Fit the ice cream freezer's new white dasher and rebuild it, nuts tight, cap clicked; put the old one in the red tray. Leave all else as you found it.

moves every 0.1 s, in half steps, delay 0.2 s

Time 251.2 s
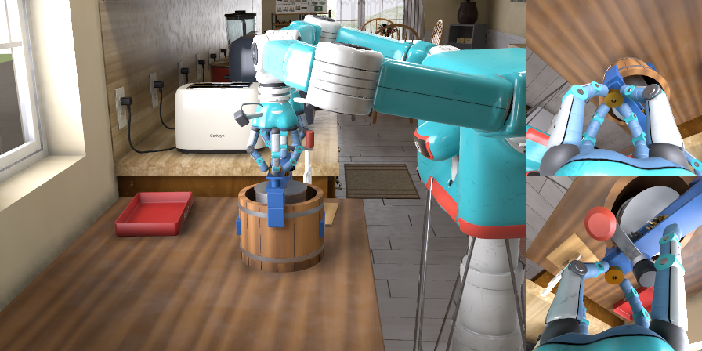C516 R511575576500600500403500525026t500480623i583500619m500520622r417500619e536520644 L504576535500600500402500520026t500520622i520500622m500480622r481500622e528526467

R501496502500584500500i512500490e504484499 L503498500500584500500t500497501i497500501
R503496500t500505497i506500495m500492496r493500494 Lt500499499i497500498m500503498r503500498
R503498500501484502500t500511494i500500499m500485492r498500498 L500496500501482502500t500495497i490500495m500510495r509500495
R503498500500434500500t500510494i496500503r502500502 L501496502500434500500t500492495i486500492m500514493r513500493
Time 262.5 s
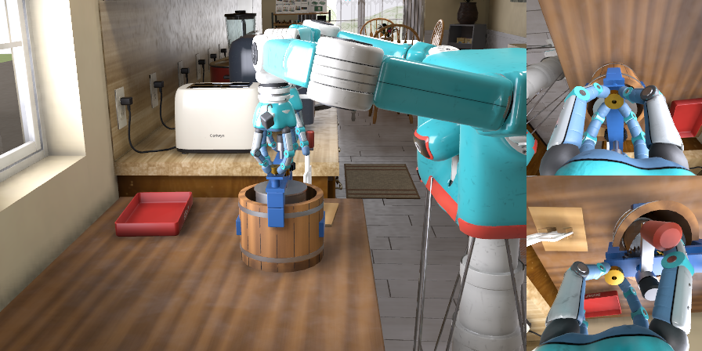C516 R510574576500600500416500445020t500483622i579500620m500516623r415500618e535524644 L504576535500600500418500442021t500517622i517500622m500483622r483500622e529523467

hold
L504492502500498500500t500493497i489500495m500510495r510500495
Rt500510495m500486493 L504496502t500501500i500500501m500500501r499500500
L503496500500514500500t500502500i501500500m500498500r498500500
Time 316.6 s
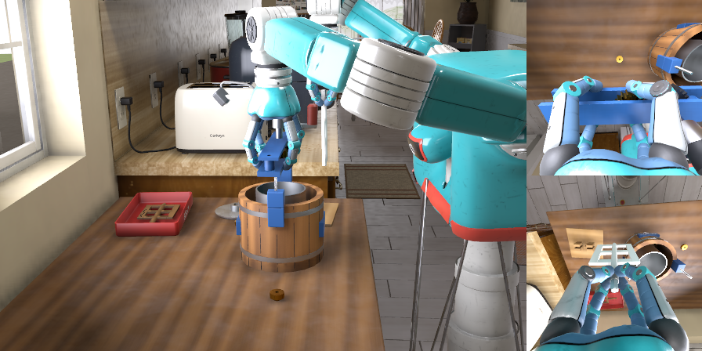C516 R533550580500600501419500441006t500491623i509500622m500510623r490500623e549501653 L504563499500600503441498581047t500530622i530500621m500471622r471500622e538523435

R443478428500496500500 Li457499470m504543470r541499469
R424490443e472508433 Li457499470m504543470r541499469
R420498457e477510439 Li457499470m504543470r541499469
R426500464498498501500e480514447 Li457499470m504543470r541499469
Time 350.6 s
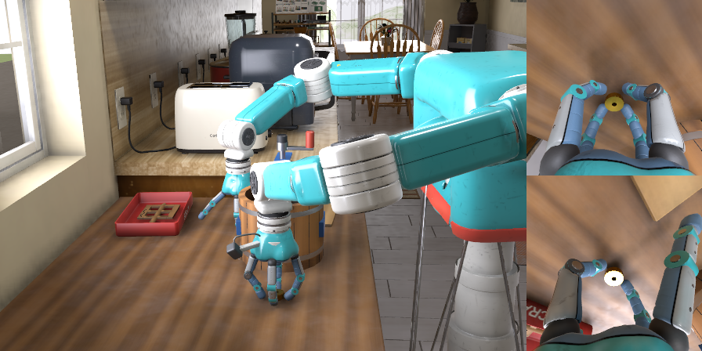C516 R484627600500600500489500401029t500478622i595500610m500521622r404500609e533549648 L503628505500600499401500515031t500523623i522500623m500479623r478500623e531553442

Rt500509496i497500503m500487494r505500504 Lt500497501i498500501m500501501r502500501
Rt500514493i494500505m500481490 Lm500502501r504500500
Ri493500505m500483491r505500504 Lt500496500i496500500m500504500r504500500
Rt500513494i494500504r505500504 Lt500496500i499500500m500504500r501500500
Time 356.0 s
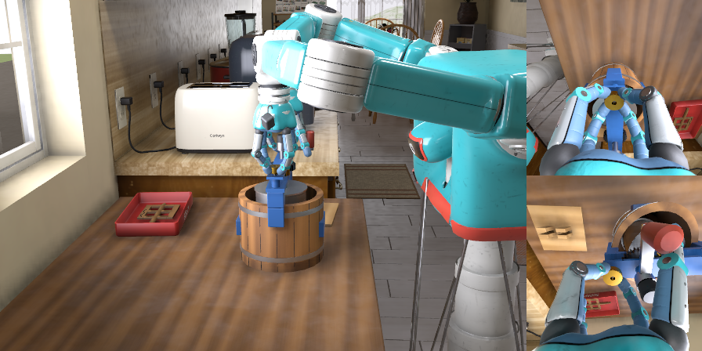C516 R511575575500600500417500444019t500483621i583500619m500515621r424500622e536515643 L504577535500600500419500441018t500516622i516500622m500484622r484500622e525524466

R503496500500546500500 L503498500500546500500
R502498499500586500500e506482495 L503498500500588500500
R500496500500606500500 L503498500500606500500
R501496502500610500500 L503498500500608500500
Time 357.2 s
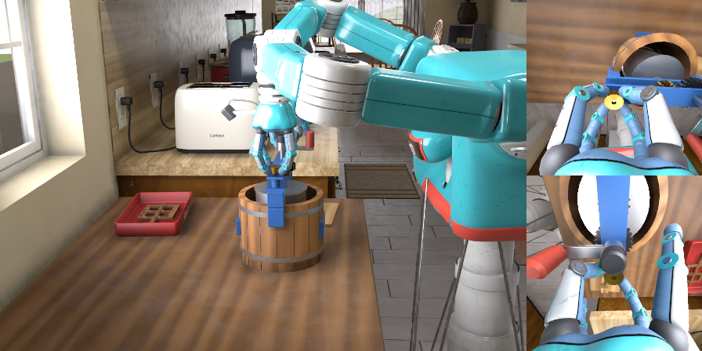C516 R510575576500600500433500574023t500482622i583500619m500518622r424500622e539507641 L504577535500600500430500571023t500518622i519500623m500482622r482500623e524529466

R503496500500392500500m500499499e494518505 L502496499500390500500i501500499
R503498500500392500500t500501501i513500490m500499501r480500486 L502498499500392500500t500497501i497500500m500502501r503500501
R503498500500390500500t500502502m500499502 L503498500501392502500m500503501
R502498499500398500500t500502501m500503501r483500488 L503496500501398502500t500500501i501500500m500499500r501500500
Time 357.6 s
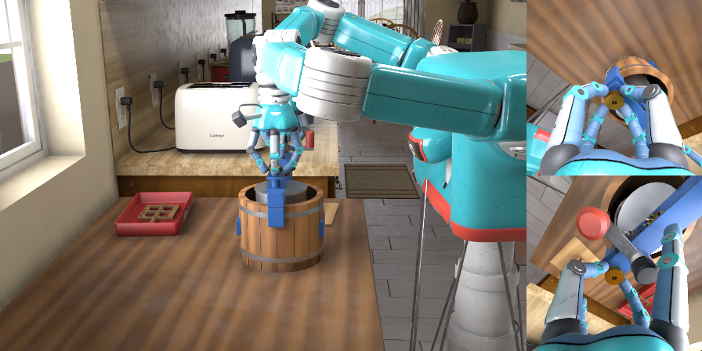C516 R511575576500600500400500491025t500481622i585500618m500519622r421500620e537512643 L504577535501600499401501486027t500520623i520500622m500480622r480500623e525526466

R503496498500438500500t500503499m500495498r493500495 L503496500500438500500t500494497i492500496m500508496r509500495
R502496499500488500500t500510495i499500501m500484493r499500500e500494497 L503496500500488500500t500488493i483500491m500516491r517500490
R503498500500544500500t500516492i495500504m500476488r503500503 L503496500500544500500t500490494i486500493m500514493r515500492
R503496500501586502500t500516492m500478488r505500504 L503494500500586500500
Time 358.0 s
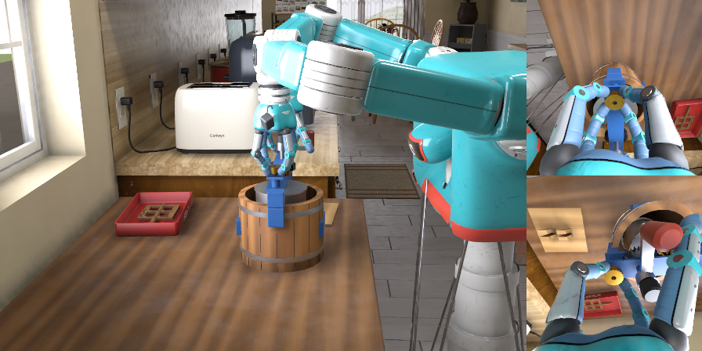C516 R511575575500600500416500446022t500483623i595500609m500518622r404500609e536516644 L504577535500600500418500442021t500518623i517500622m500483622r483500622e525524466

R503496500500604500500t500516491i495500504r505500504 L503494500500604500500r514500493
R503496500500608500500t500514492i495500504r505500504e508478494 L503494500500608500500
R503496500500610500500t500513493i494500504m500481489r505500504 L503494500498608501500
R503496500500610500500t500510495i496500502m500485493r504500502 L503494500498610501500t500494497i490500496m500509496r511500495
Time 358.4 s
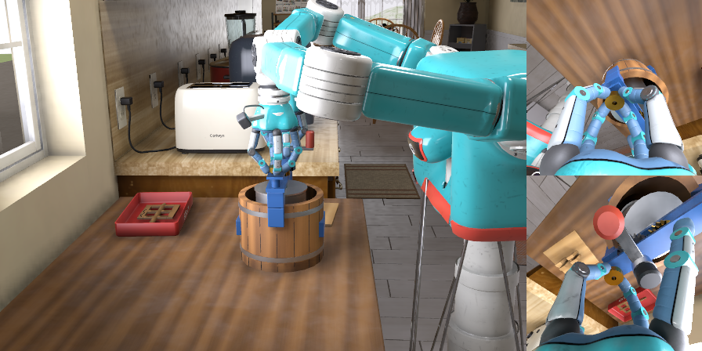C516 R510575575500600500400500507018t500484622i590500614m500516622r409500613e537513643 L504577535501600500400501502020t500517622i516500621m500484621r484500622e525526465

R503496500500610500500t500503499i501500499m500495498r499500499 L503494500500610500500t500498499i497500499m500503499r504500499
R504496499501594502500t500499500i505500497m500501500r497500497e508476491 L503494500500594500500t500501500i501500500m500499500r499500500
R504496499501516502500t500498500i504500498m500502500 L503494500501518502500t500502500i502500500m500498500r498500500
R503498500500434500500t500497500i502500499m500502500 L503496500501436502500t500502500m500498500r498500500
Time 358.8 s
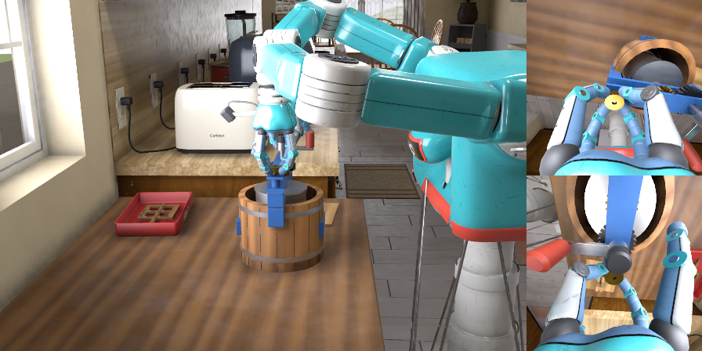C516 R510575575500600500437500578020t500484623i586500616m500517622r412500615e538508642 L504577535500600500433501574021t500518622i517500622m500484622r483500622e524529466

R501498502499398498500t500497499m500502499 L501498502500398500500r498500500
R501498502500392500500t500497500r499500500e493520508 L501498502500390500500
R503498500500390500500 L503498500500390500500
R504496499500390500500t500503501i506500494m500498501r494500496 L503496498502390499500t500498501i502500501m500501501r503500501
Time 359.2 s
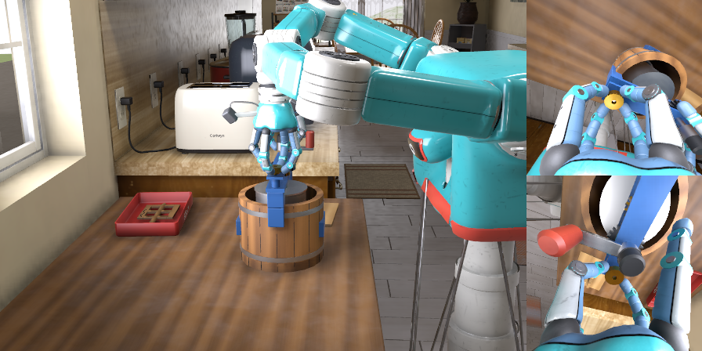C516 R510575576500600500405500532027t500480622i590500614m500520622r409500613e537510642 L504576535500600499404500527026t500520622i520500622m500481622r481500622e525527466

R502496499500390500500e495518507 L502498499502390499500t500497501m500502501r503500501
R500498500500398500500 L500498500500398500500t500499501m500500501r501500500e504482502
R503498500500440500500t500503499m500496499r499500499 L503496500500438500500t500496498i492500497m500506497r507500496
R503498500500490500500t500509495i502500498m500487494r502500501 L503496500500488500500t500492495i485500493m500513493r514500492
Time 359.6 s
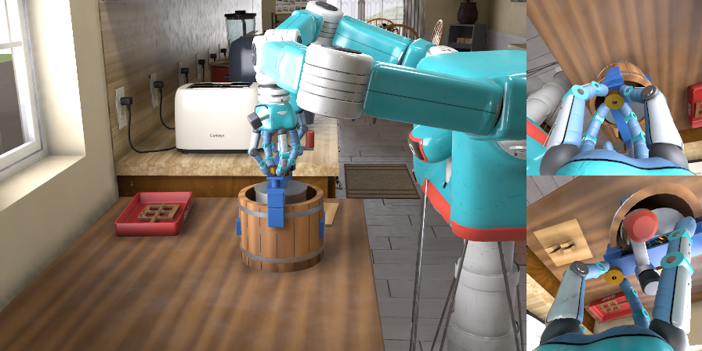C516 R511575575500600500408500461024t500482623i592500612m500519623r405500609e536514643 L504577535501600500410501457024t500519623i521500623m500482623r482500624e525526465

R502496499500544500500t500514492i499500501m500480488r505500504 L503498500500544500500t500489494i482500492m500516492r516500491
R502496499500584500500i497500503r505500504 L503496500500586500500t500491495i488500494m500512494r514500493
R502496499500604500500t500513493i496500503m500481489r505500504e506478495 L503496500498604501500t500492496
R503494500500608500500t500514492i496500503m500481489r505500504 L503496500498608501500r513500494
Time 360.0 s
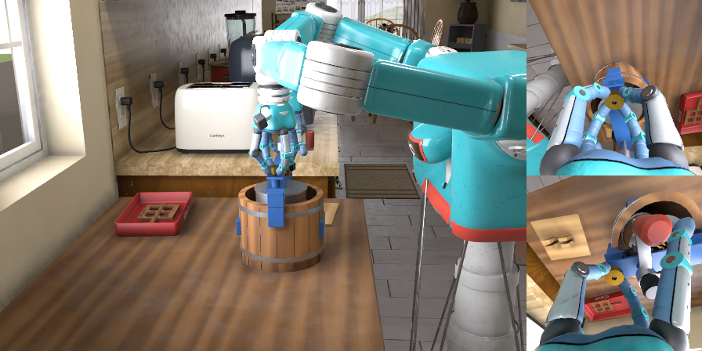C516 R511575576500600500406500467019t500484622i591500613m500517622r407500611e536515643 L504577535501600500407501462020t500517622i517500621m500484621r484500622e525524466

R503494500501610502500i496500503r506500504 L502496499500610500500
R503496500501608502500m500480489r506500504e508478494 L502496499500608500500
R503494500498592501500r506500504 L503496500500594500500
R503494500498574501500r506500503 L503496500500574500500
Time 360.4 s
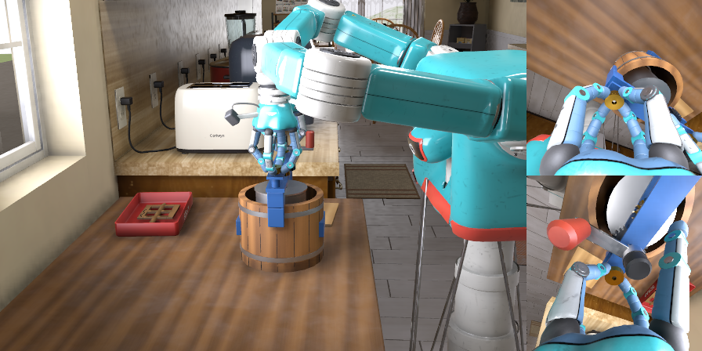C516 R511575576500600500417500555019t500484622i586500617m500516622r414500616e538509642 L504577535500600499414501551020t500517622i517500621m500484621r484500622e525527466

R503496500500542500500m500480488r506500503 L501496502500542500500
R503494500500514500500
R503494500r505500502 L503496500501502502500
Lt500491495i486500493m499514493r515500492
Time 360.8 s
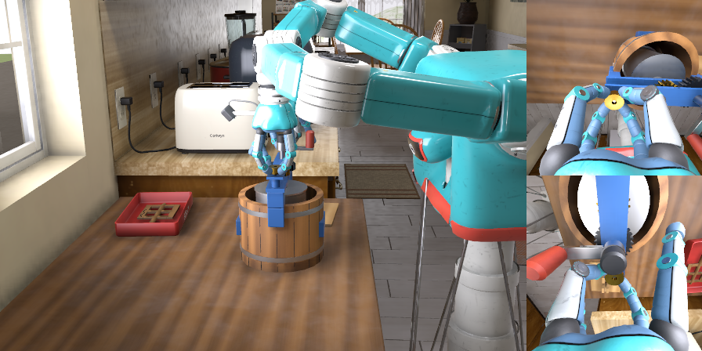C516 R510575576500600500441500581019t500484622i585500618m500516622r421500620e539507642 L504577535500600499437501578020t500517622i517500621m500484621r484500622e524529466

Lt500492496i488500494m499511494r513500493
Lm499511494
Lm499511494
Lm499511494
R504492502
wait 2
Rt500511495m500485492 L501494502500502500500t500494497i491501495m499509496r510501495
R503494500500498500500t500504499m500495498 L501492502500498500500t500498499i497500499m500503499r503500499
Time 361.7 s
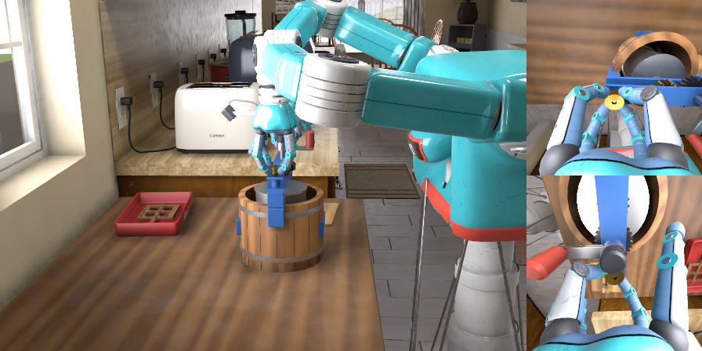C516 R511575576500600500441500581019t500484622i585500618m500516622r424500621e539507642 L504577535500600500437500578020t500517622i517500621m500484621r484500622e524529465

R503494500500472500500t500499500m500501500 L501492502500470500500t500501500i501500500m500499500r499500500
R503494500501440502500t500498500m500502500e498504501 L501492502500438500500t500502500i502500500m500498500r498500500
R504496502501414502500t500497499m500503499 L503494500500414500500t500502500i502500500r498500500
R503498500502398499500 L502498499500398500500
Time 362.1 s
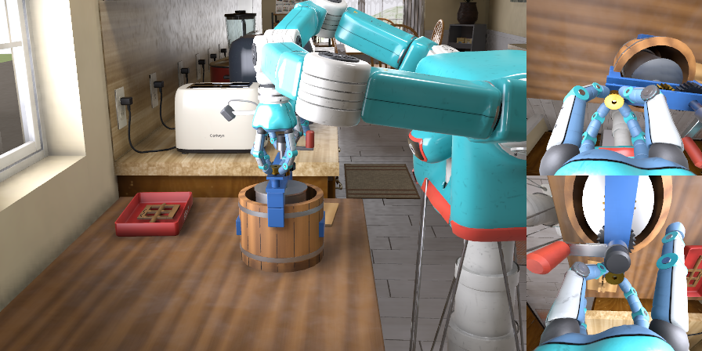C516 R511575576500600500429500571022t500483623i585500618m500518623r424500621e538508642 L504576535500600500426500567023t500518622i518500622m500482622r483500622e524528466

R500498500500392500500t500498500i501500499m500502500r497500499 L503498500500392500500m500500499
R502498499500390500500t500502501i511500491m500502501r479500487e494518505 L503498500500390500500t500498501i499500501m500501501r502500501
R503498500500390500500t500502500m500497499r481500488 L503498500500390500500i498500501m500501502
R503498500500398500500t500501501i511500491m500499501r485500489 L502496499500400500500t500497501i498500501
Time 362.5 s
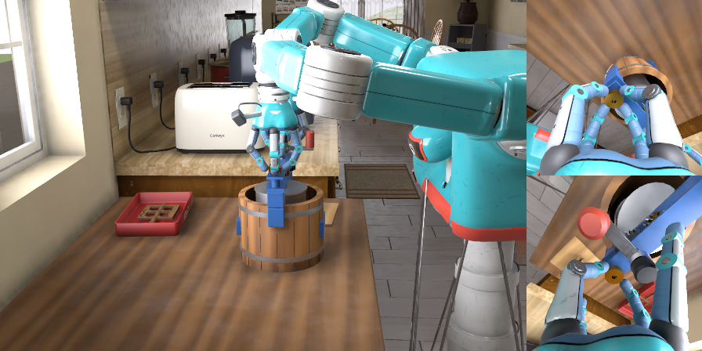C516 R511575576500600500400500501027t500480622i585500618m500521622r422500621e537512643 L504576535500600500400500496025t500520622i520500622m500481621r481500622e525526466

R503498500500440500500t500499501m500497501r494500495 L502498499500440500500t500498499i497500499m500502499r503500498
R502496499500490500500m500498501 L503498500500488500500t500491495i488500494m500511494r513500493
R502498499500544500500t500504499m500496499e503488495 L503496500500542500500t500488493i482500490m500518490r519500489
R503498500500584500500t500511495i501500499m500487494r504500503 L503496500500586500500t500490495i486500493m500513493r515500492
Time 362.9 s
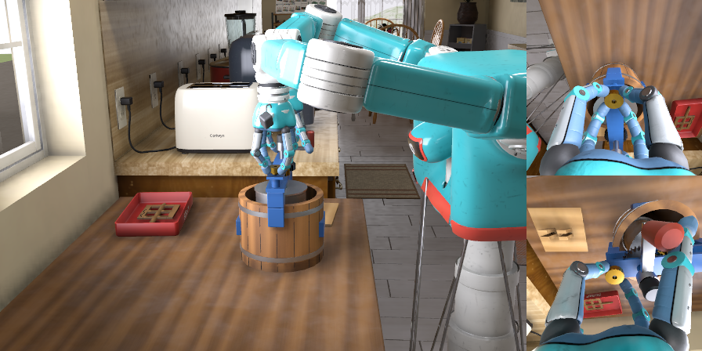C516 R511575576500600500415500448025t500481623i593500611m500519623r404500608e536515644 L504576535501600500417500444022t500518623i518500622m500483622r483500622e525524466

R503496500500602500500t500517491i498500502m500479488r505500504 L503496500500604500500
R503496500500608500500t500517491i495500504m500477487r505500504 L503494500500608500500
R503494500500610500500t500515492i495500504r505500504e508476494 L503494500500610500500
R503494500500610500500t500511495i497500502m500484492 L503494500500610503500t500493497i490500495m500510495r511500495
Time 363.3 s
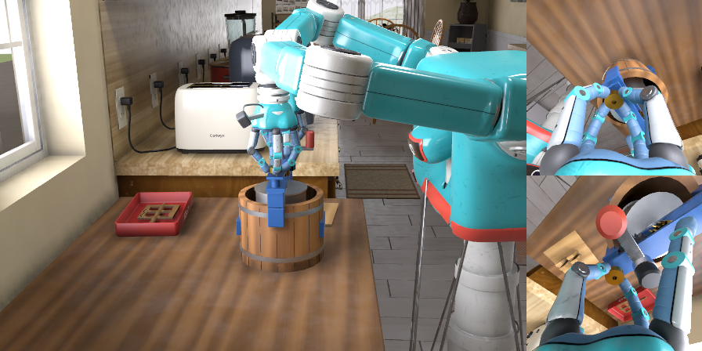C516 R511575576500600500400500507020t500484622i592500613m500517622r407500611e537513643 L504576535501600500400501502020t500517622i517500622m500483622r484500622e525526466

R503494500500610500500t500504499i501500499m500494498r500500499 L503494500501610502500t500498499i496500499m500504499r504500499
R503494500501594502500t500499500i503500498m500501500r497500498e507478489 L503494500500594500500t500501500i501500500m500499500r499500500
R503496500501518502500t500498500m500502500 L503496500500516500500t500502500i502500500m500498500r498500500
R503496500500434500500t500497499m500504500 L503496500500434500500t500503500i503500500m500498500r497500500
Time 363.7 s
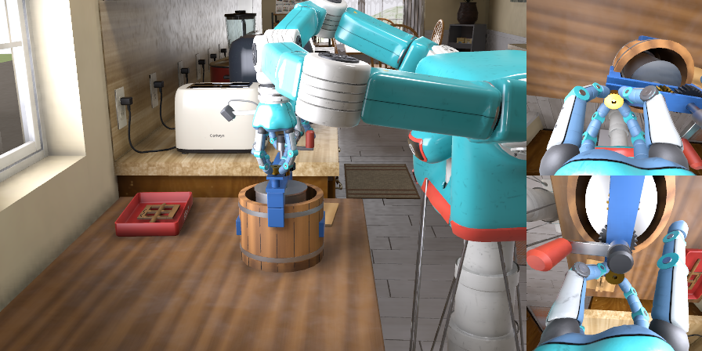C516 R511575576500600500437500578021t500483623i587500616m500518623r411500614e538508642 L504576535500600500433500575021t500517622i518500622m500483622r483500622e524528466

R501498502499398498500t500497499 L500496500500398500500
R501498502500392500500r499500499e493520508 L500498500500392500500i501500500r499500500
R503498500500390500500t500497500i502500498r498500498 L502498499500392500500m500499500r499500500
R503498498500390500500t500503501i505500495m500497501r497500497 L504498499500390500500t500497501i498500501m500498501r503500501
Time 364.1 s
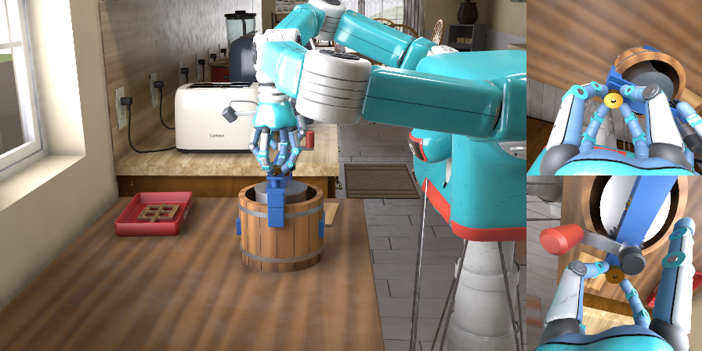C516 R511575576500600500409500542028t500480622i591500613m500521623r407500612e538510642 L504576535500600500407500537027t500520622i521500622m500480622r481500622e525528466

R502498499500390500500t500503501m500496501r497500497e494520505 L503498500500390500500i497500501
R500496500500398500500m500496500 L500498500500398500500t500497501i497500501
R503498500500440500500t500503499i502500499m500494498r499500500 L502496499500438500500t500498498i497500498m500504498r503500498
R503498500500490500500t500508496i499500501m500487494r503500503 L504496499500488500500t500492495i488500493m500514494r512500493
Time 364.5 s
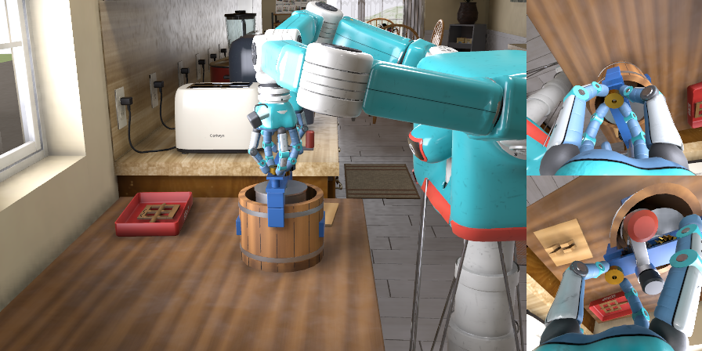C516 R511575576500600500408500461024t500482623i595500609m500519624r405500609e536514644 L504576535500600500410500457027t500519623i520500623m500479623r482500624e525525466

R503498500500542500500t500511495i495500504m500484492r505500504e503488498 L504496502500544500500t500487492i481500488m500521489r520500488
R503496500500584500500t500511495m500483491r507500505 L503496500500586500500t500486492i480500488m500520489r522500487
R503496500500604500500t500511495i495500504m500483491r507500505 L503496500500604500500i480500489
R503496500500610500500i495500504r504500503e508478494 L503494500500608500500
